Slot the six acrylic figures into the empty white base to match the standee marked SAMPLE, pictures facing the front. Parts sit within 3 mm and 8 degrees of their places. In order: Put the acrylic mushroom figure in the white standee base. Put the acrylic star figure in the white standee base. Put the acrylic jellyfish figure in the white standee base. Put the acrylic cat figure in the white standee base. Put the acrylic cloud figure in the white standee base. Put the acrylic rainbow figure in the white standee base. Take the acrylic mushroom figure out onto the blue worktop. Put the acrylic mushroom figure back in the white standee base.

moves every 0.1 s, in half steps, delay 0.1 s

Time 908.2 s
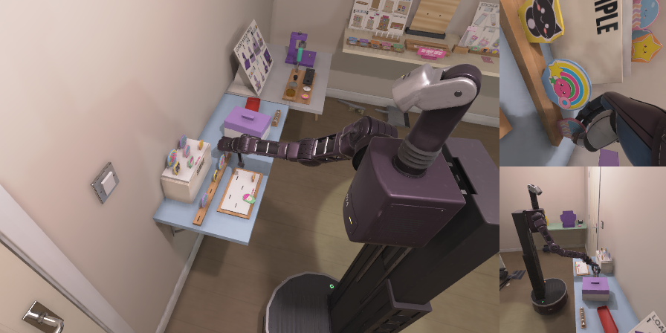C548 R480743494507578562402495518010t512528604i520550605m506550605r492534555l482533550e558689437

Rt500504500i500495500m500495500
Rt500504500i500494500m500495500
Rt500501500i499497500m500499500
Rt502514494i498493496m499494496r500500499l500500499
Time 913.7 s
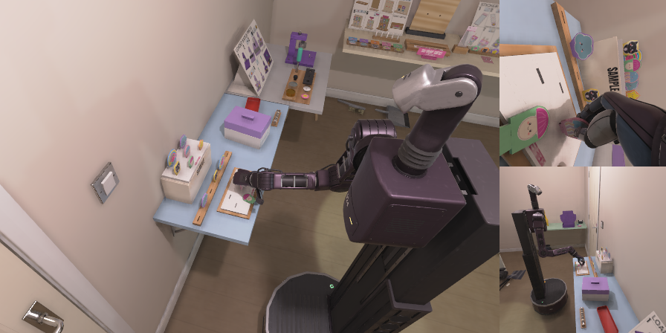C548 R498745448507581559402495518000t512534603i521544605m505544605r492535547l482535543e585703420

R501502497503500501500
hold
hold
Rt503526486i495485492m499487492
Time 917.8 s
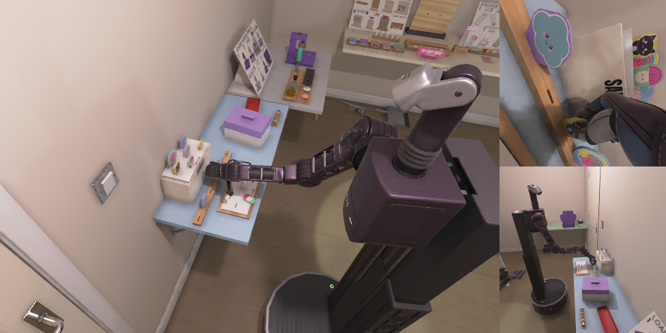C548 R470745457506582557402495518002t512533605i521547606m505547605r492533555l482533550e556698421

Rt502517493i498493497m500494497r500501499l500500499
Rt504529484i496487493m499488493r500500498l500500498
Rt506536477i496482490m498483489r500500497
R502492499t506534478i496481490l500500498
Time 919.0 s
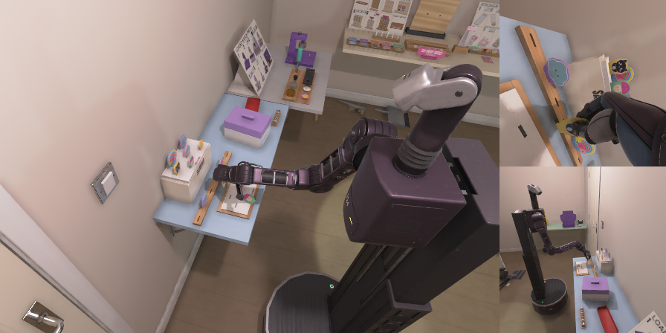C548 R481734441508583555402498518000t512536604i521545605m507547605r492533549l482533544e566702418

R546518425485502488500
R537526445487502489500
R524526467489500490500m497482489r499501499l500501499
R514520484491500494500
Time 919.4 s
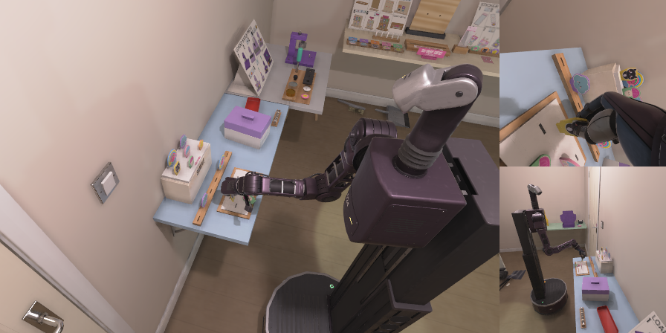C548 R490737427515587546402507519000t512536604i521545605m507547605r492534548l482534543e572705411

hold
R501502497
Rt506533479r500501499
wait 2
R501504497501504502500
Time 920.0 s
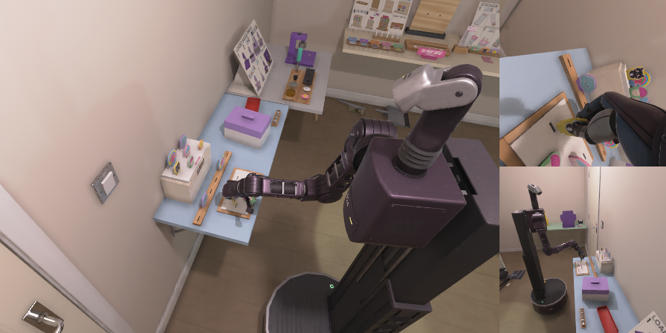C548 R491739426517588544402509518000t512536604i521545605m506547605r491536547l482535543e572705410

R504508495503510505500
R506510494503512505500
R506510494503512505500
R503508498504508502500
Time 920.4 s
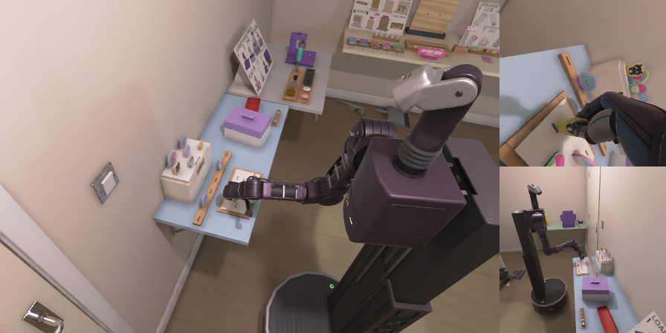C548 R491741425517588544403506524000t512536604i521545605m506547605r491536547l482535543e573705408

R502508499
R498506501
R497504499
R500504500500500504500
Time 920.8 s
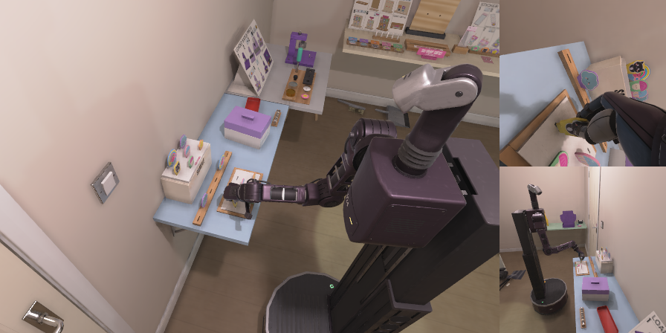C548 R491742425517588545404505527000t512536604i521545605m506547605r491536547l482535543e573706407

R503504501502500511500
R506504499507500512500
R507506493515498512500
R507510489518498510500
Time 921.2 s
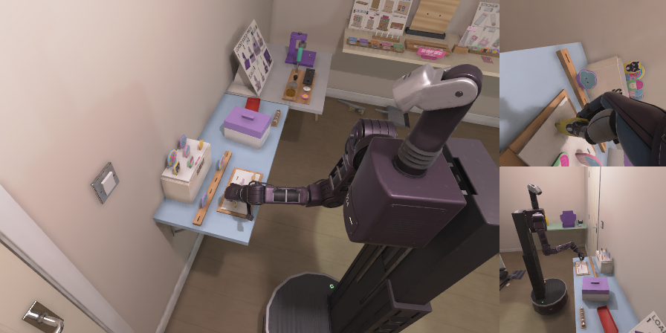C548 R492743426512587548404498527000t512536604i521545605m506547605r491536547l482535543e576706406

R504510488520500509500
R503510489516500507500
hold
hold
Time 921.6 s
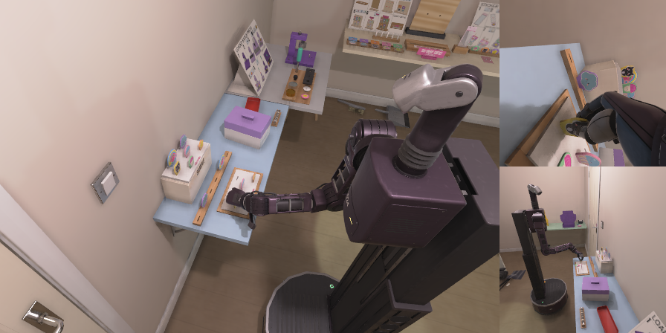C548 R493745424507582557404490526000t512536604i521545605m506547605r491536547l482535543e579707403

Rt507533479m498482488
hold
Rt505525487i496488494m498486492
Rt501508497i499496498m500496498
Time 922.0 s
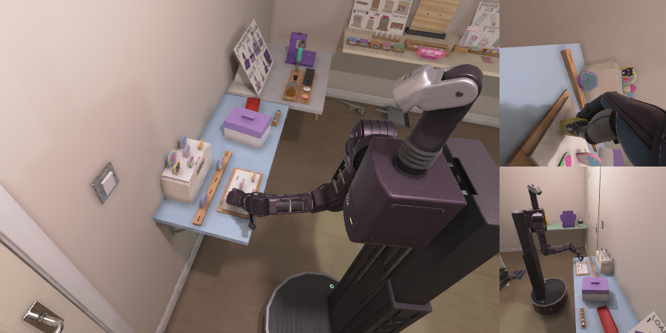C548 R493745424507581558404490526000t513536604i521545605m505547605r491536547l482535543e579707403

Rt500499500i500501500m500501500
Rt499497500i500503500m498504500
Rt500494500i500505500m499505500
Rt500491500i500508500m500508500r500498502l500499501
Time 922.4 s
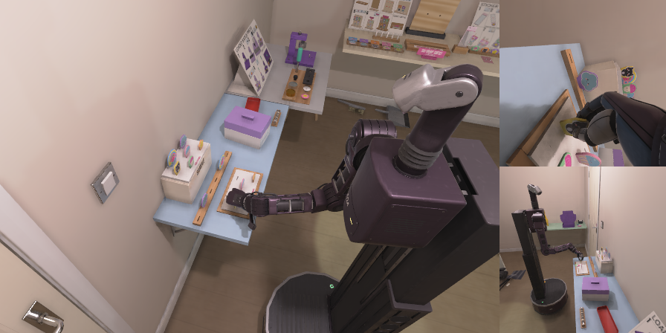C548 R493745424507581558404490526004t512532604i521548605m506549605r491536547l482535543e579707403

Rt500493500i499505500m499504500r500498505l500498504
R501498497503500501500m499501500r500499504l500499503
Rt500499500r500500503l501499505
R501498497500500500500
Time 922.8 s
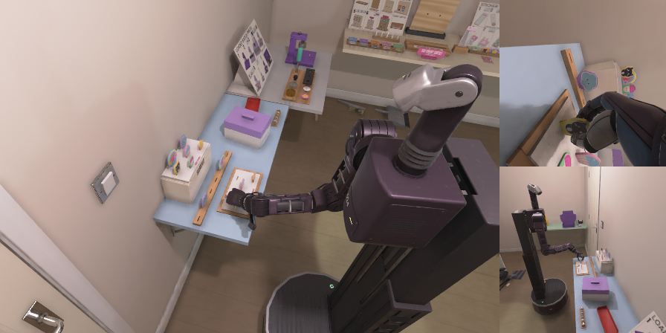C548 R493745424506581558404489526016t512525604i520554605m505554605r492534551l482533546e579707403

R500496500r500500502l500500503
R500482500
R497466499r500500502l500500501
R491448496
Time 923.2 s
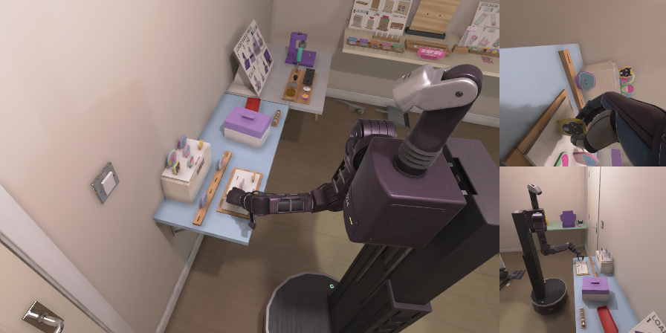C548 R493743424506581558404489526016t512525605i520554605m505554605r492534553l482533549e579707403

R476440496r500500502
R445446494
R418462492501496497500
R401480492500494496500
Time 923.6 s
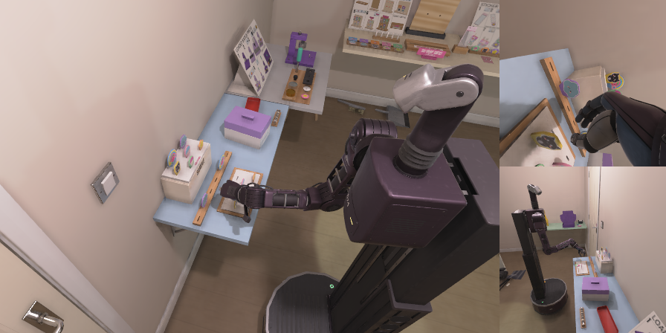C548 R485732423506581558404489525016t512525605i520554605m505554605r492534555l482533550e573706403

R403492494500492496500
R417502499500492496500
R433510501500492496500
R453512503498494497500
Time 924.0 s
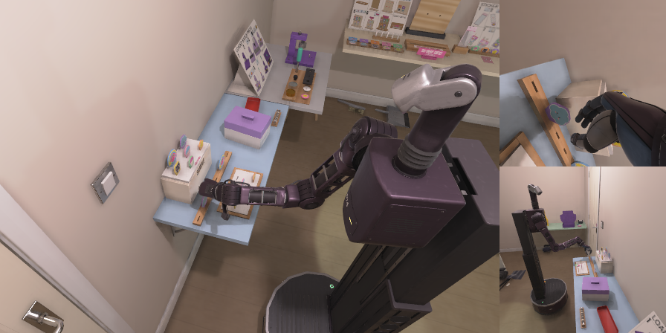C548 R467731423507581558402493521016t512525605i520554605m505554605r492534555l482533550e555702402

R471510502499494498500
R487506501
hold
hold
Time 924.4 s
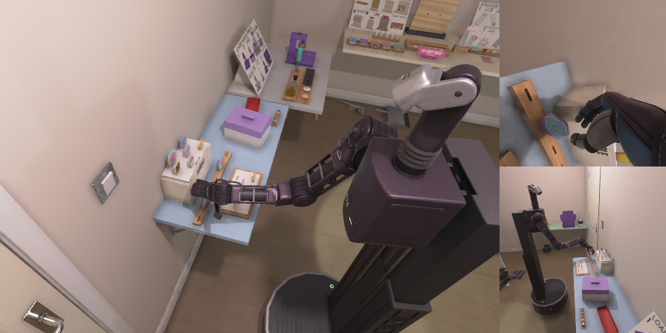C548 R461733424506581558402495518016t512525605i520554605m505554605r492534555l482533550e548699402

R503500498
R502514499
R502530499
R501538497e498498508
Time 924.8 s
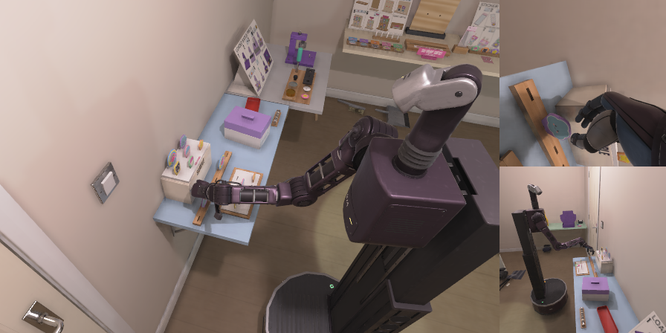C548 R461734424506581558402495518016t512525605i520554605m505554605r492534555l482533550e549699402

R501538497t500505500i500496500m500496500e496496516
R500530500e494496518
R502520499t500505500i500496500m500496500e495496515
R501508497t500505500i500496500m500496500e496496512
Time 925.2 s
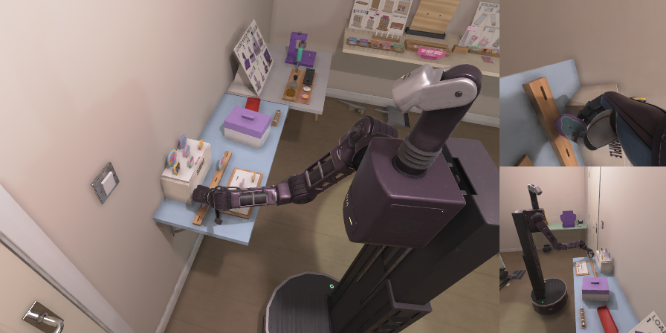C548 R461742424506581558402495518009t512529605i520550605m505550605r492534555l482533550e548699405

Rt500505500i500496500m500496500e497496511
Rt500505500i500496500m500496500
Rt500502500i500495500m500495500
Rt501508497i499497499m500497499
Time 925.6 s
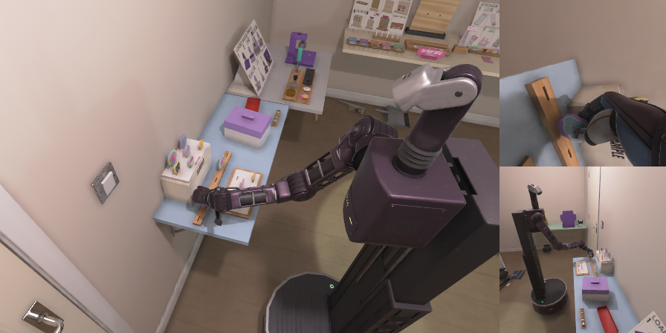C548 R461743424506581558402494518002t512532605i521547605m505547605r492534555l482533550e547698407

Rt503522490i497491496m499492495r500500498l500500499
Rt505534480i496486492m499487491l501500498
R502492499t505535478i496483491m499484489r500500497
R502480499m499483490l501501498
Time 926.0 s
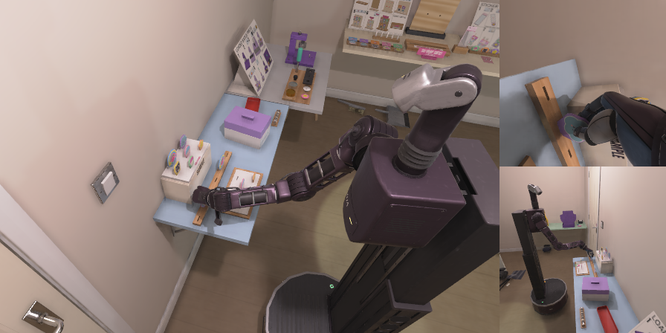C548 R461743424506581558402495518000t512535604i519546605m505546605r492534554l482533548e547698407

R510468505r500500498l501500498
R525458522r500500498l500500498
R542458545499502498500t505533479m498483489r500500498l500500498
R555464567496502498500
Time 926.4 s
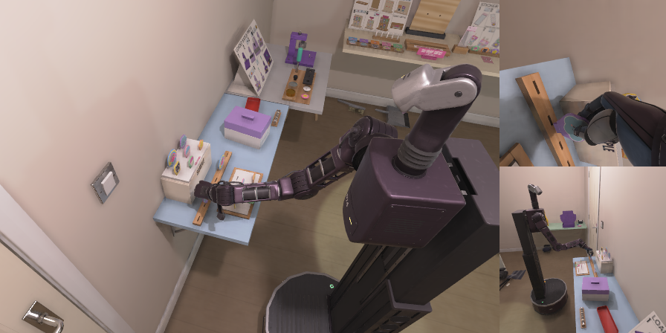C548 R464736427506581558402495518000t513536604i520546605m506546605r492534551l483533546e550699409

R559476581492500495500t505533480r500500498l500500498
R561484589491500494500
R561494592490500492500
R561502589490502492500r500501499l500501499e550482570
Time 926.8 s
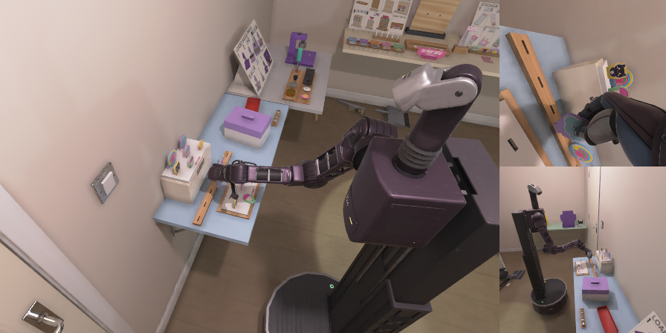C548 R477732444509584553402499518000t513536604i520546605m505546605r492534549l482533544e561699421

R557508582489502490500
R550516570489502490500
R536520548490500492500
R526524527491500494500r500501499l500501499
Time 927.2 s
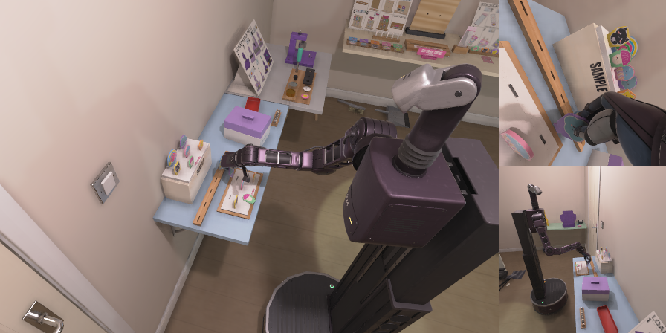C548 R488734460515587547402507519000t513536604i520546605m505546605r492535548l482534543e570696433

R516518511
hold
hold
R499500498
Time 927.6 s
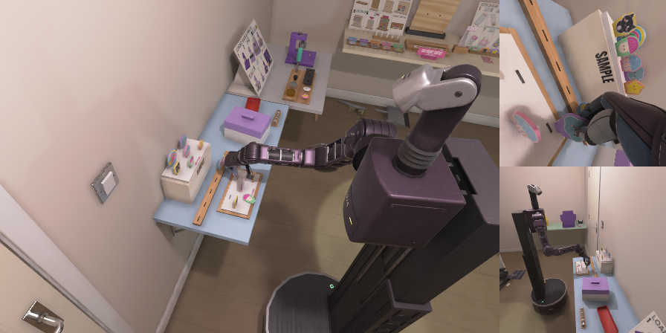C548 R491738462516588544402509518000t513536604i520546605m505546605r492535547l482535542e573694436

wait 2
R502502496
R504506495498500501500
R506510494
R507510496499500503500
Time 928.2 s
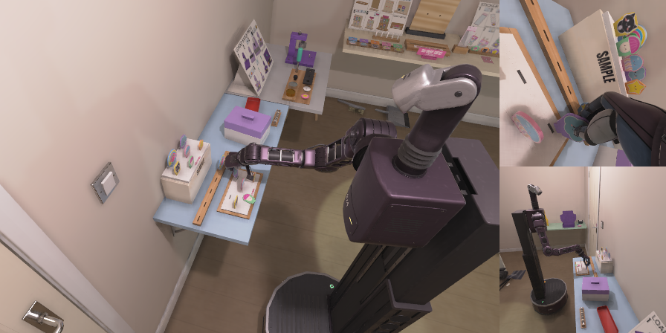C548 R491739462516589544402509518000t513536604i520546605m505546605r492535547l482535542e573695435

R505510497
R502506499
R499506498
R497504499
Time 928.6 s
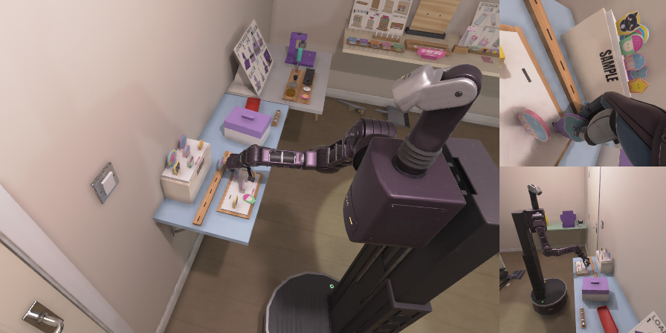C548 R492741462515589544402508518000t513536604i520546605m505546605r492535547l482535542e574695435

R498504501499500503500
R503502501502500508500
R508504498507500512500
R509506492512498512500
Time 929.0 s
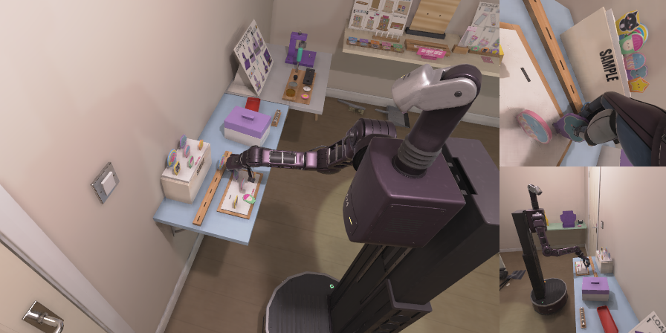C548 R492741462512589544402504518000t512536604i520546605m505546605r492535547l482535542e575696434

R507506489516498511500
R504508488517500508500
R504510488516500507500
R504508491512500504500
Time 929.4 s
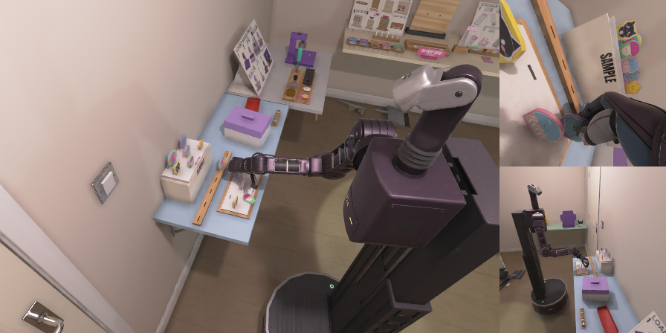C548 R493743460506584553402496518000t512536604i520546605m505546605r492535547l482535542e579698430

R501504495
hold
hold
Rt503524488i497487494m499487493
Rt501507497i499496498m500496498
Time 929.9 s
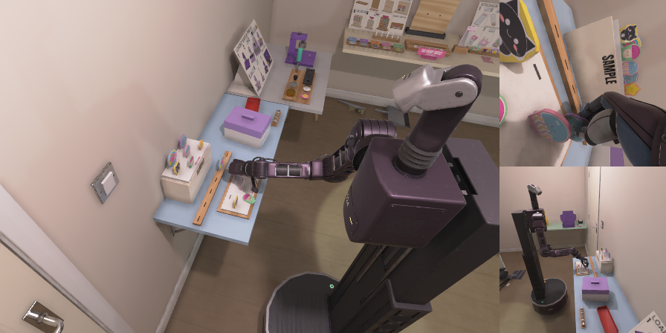C548 R493743460505582557402493517000t512536604i520546605m505546605r492535547l482535542e580699428

R500500500t500499500i500501500m500501500
Rt500497500i500504500m499504500
Rt500494500i500505500m500505500
Rt500491500i500508500m500508500r500500501l500499501
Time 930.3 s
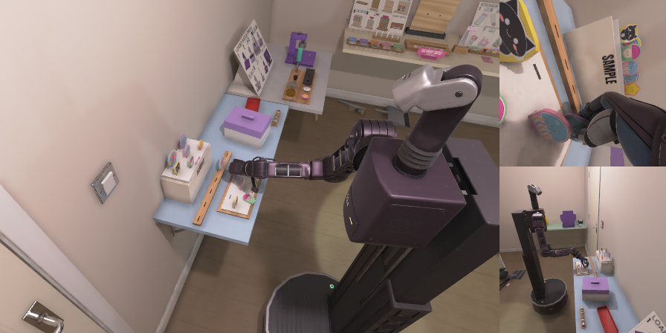C548 R493744460505582557402494517004t512532604i520549605m505549605r492535547l482535542e580699428

Rt500493500i500504500m500504500r500499505l500498504
Rt500497500r500499504
Rl501499505
Rr500500502
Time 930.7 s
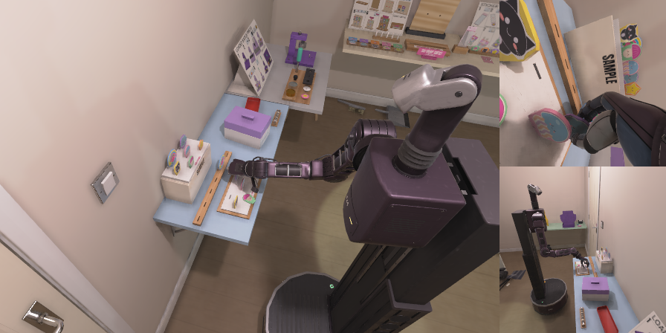C548 R493744460505582557402494517016t512525604i520554605m505554605r492534551l482533546e580699428

R501494497l500500503
R501478497r500500502
R498462501l500500501
R493440507r500500502
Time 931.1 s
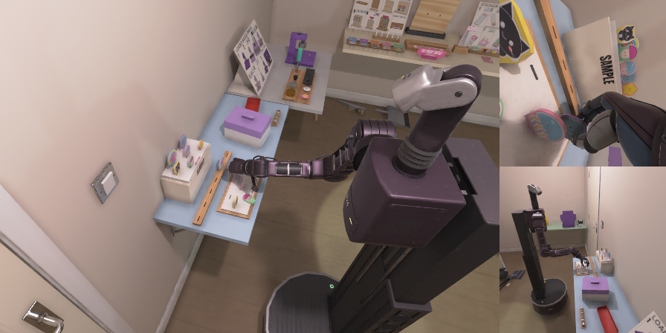C548 R493741460505582557402493517016t512525604i520554605m505554605r492534553l482533550e581699429

R482430520
R460440541502500499500
R440460560
R434486557503500498500
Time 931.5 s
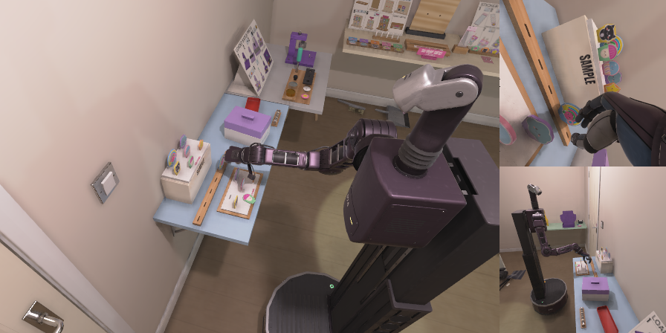C548 R487729466505582557402494517016t512525604i520554605m505554605r492534555l482533550e577696434

R437502543503500498500
R452510525503500498500
R470510512504500500500
R485508502503500501500
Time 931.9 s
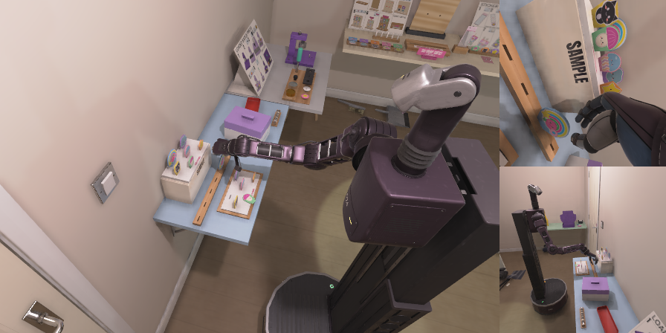C548 R476729475507581559402495518016t512525604i520554605m505554605r492534555l482533550e563692436

hold
hold
hold
hold
R502514499
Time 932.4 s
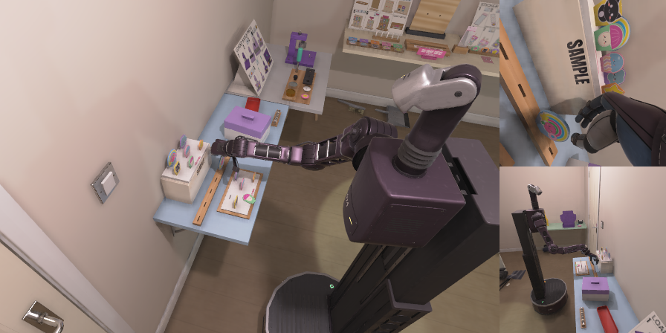C548 R475730475506580559402495518016t512525604i520554605m505554605r492534555l482533550e561692435

R502530499
R502538499
R501538497t500504500i500496500m500496500
R501530497
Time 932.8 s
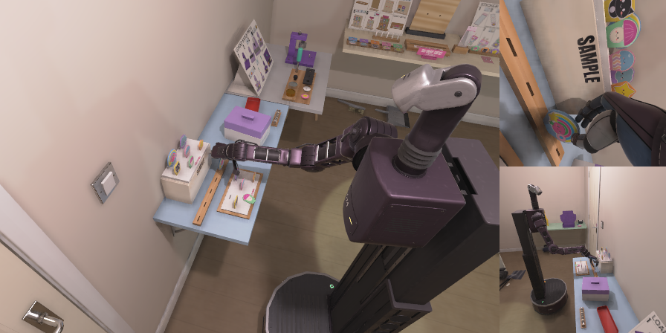C548 R475736475506580560402495518015t512526604i520553605m505553605r492534555l482533550e561693434

R499520498t500504500i500496500m500496500
Rt500504500i500496500m500496500
Ri500496500m500496500
Rt500504500i500496500m500496500
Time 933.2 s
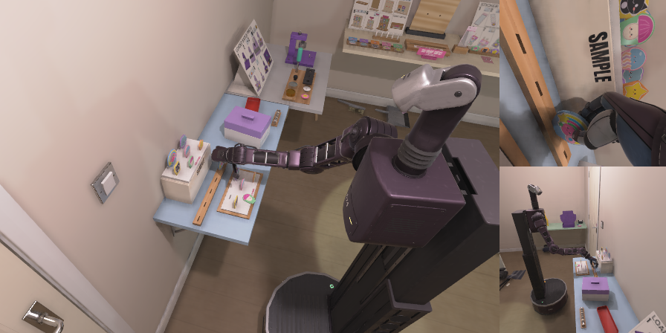C548 R475740475506580560402495518005t513531604i520548605m505548605r492534555l482533550e560693432

Rt500504500i499495500m500495500
Rt500499500m500495500
R502500499t502513495i498494498m499495497r500500499l500500499
Rt504528486i497489494m499490493r500500498l500500498
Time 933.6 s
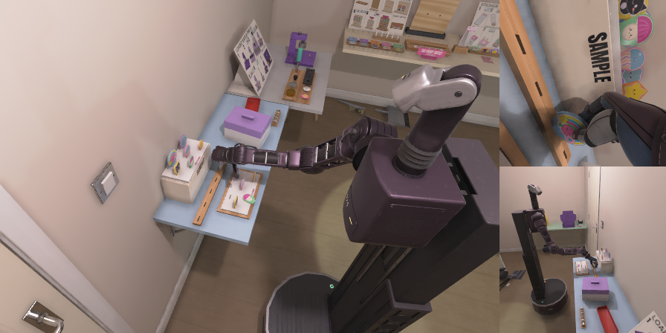C548 R475740475506580559402495518001t512530605i520544606m505544606r492534555l482533550e560693432

R502492499t506537477i496485491m499486489l501500498
R501478497t505534479r499500498l501501498
R507464484t505533480i496483491m498484490r499500498l501501498
R515454463r500500498l500500498
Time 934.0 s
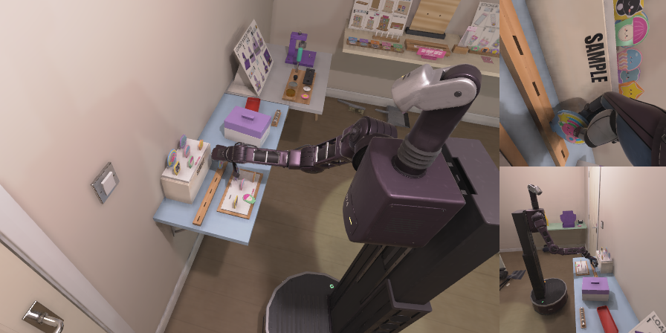C548 R475737475506580559402495518000t513534603i521545605m505545604r492534553l483533547e560693433

R520456436499502498500r500500498l500500498
R519464409495502496500
R516478392493500493500r500500498l500500498
R515492387489500490500
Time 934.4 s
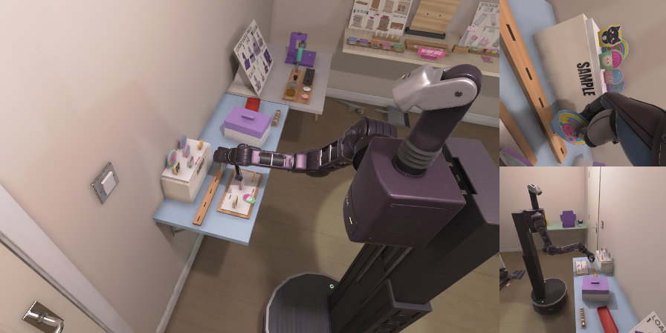C548 R479730461508581558402496518000t513535603i519545605m505545604r492534550l482534545e565696431

R515504395487502489500r500501498l500501498
R515516409485502488500
R514524431485502488500
R510526459489502490500
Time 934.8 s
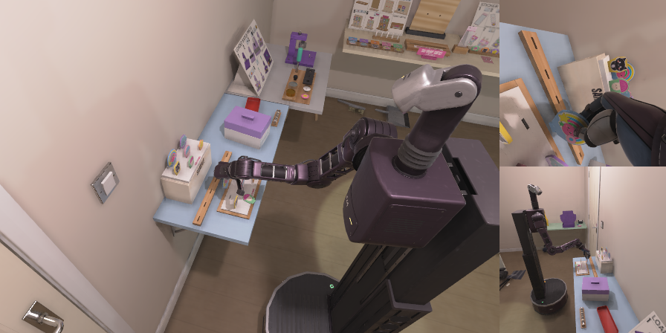C548 R482731441514585550402505518000t513535603i519545605m505545604r492535548l482534543e565700422

R508520479492500495500t504532480r500501499l500501500
R504510491496500498500
hold
hold
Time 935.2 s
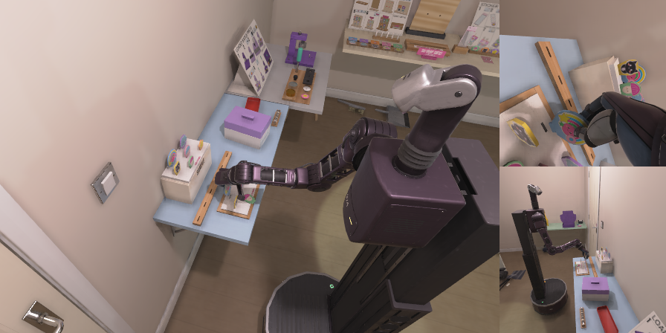C548 R483735437517587546402510519000t512535603i519545605m505545605r492536547l482535543e565701419

hold
R503504498
R504508495
R506510494499498498500
R506508494
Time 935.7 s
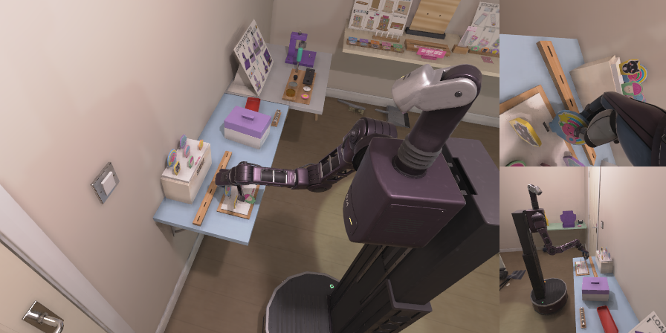C548 R483736437518587546402510519000t512535603i519545605m505545605r492536547l482535543e565701419

R504508495
R501506497
R500506500
R498504501
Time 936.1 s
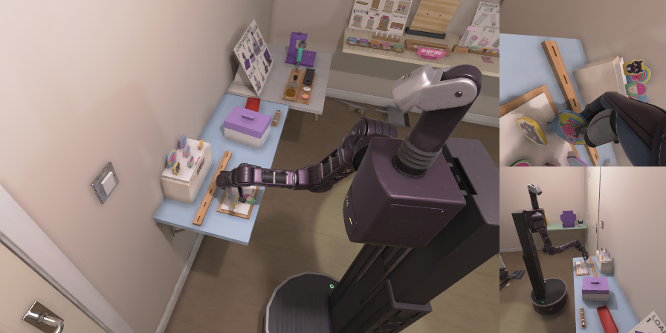C548 R484738436518587546402511518000t512535603i519545605m505545605r492536547l482535543e566702419

R499504503500500504500
R503502501501500509500e517500508
R508504498505500511500
R509504492512498512500
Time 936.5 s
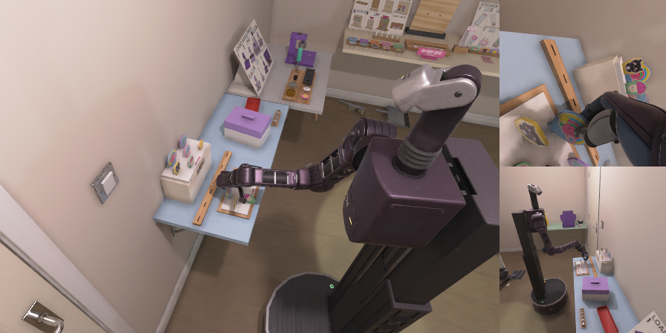C548 R484739437515587546402507518000t512535603i519545605m505545605r492536547l482535543e567702419

R509506488515498509500
R506506487514500508500
R504508488514500508500
R504508488515500505500
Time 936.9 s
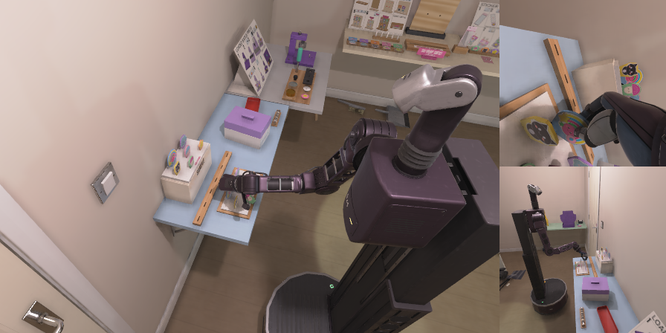C548 R485740435509584554402499518000t512535603i519545605m505545605r492536547l482535543e571703417

R504506491509500504500
Rt504531481m498483489
hold
hold
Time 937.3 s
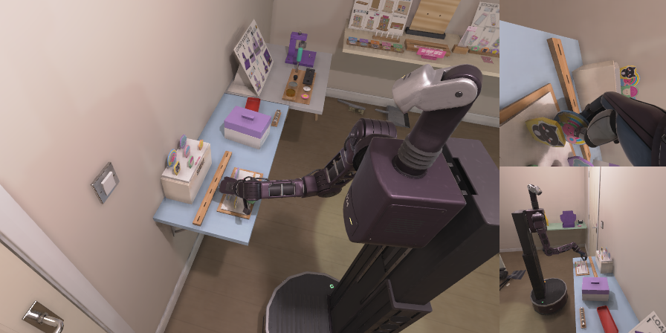C548 R486741434507581559402495517000t512535603i519545605m506545605r492536547l482535543e572704415

hold
Rt503526486i497486493m498486492
Rt501511496i499494498m499494497
Rt500499500i499501500m500501500
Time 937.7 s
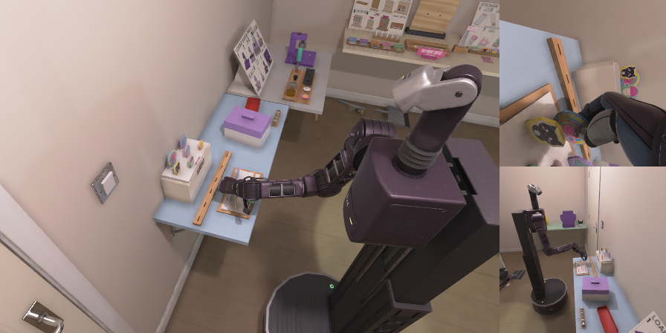C548 R486741434507581559402495518000t513534604i523544605m506545605r492536547l482535543e572704415

Rt499498500i497503500m500503500
Rt500496500i499505500m500505500
Rt500493500i499508500m500508500r500499503l500500502
Ri500506500m500506500l500498504
